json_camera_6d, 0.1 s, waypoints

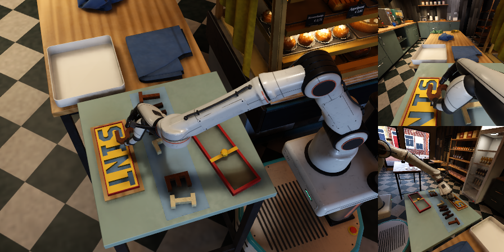R -213 24 1268, -59 49 64, -6 -82 57, 32, tips 22 30 177, 21 102 178, 9 64 89, -14 60 79, -31 60 72. Base. Camera 1995, 2 -57 -82
{"arm": {"position": [-0.213, 0.024, 1.268], "rotation": [-0.805, -0.300, -0.512, -0.056, -0.821, 0.568], "gripper": 0.032, "thumb": [0.022, 0.030, 0.177], "index": [0.021, 0.102, 0.178], "middle": [0.009, 0.064, 0.089], "ring": [-0.014, 0.060, 0.079], "little": [-0.031, 0.060, 0.072]}, "base": [0.000, 0.000, 0.000]}

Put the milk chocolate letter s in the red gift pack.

{"arm": {"position": [-0.282, 0.000, 1.298], "rotation": [-0.801, -0.280, -0.530, -0.085, -0.822, 0.563], "gripper": 0.016, "thumb": [0.022, 0.039, 0.175], "index": [0.022, 0.094, 0.177], "middle": [0.009, 0.063, 0.090], "ring": [-0.014, 0.060, 0.080], "little": [-0.030, 0.059, 0.073]}, "base": [0.001, 0.000, 0.000]}
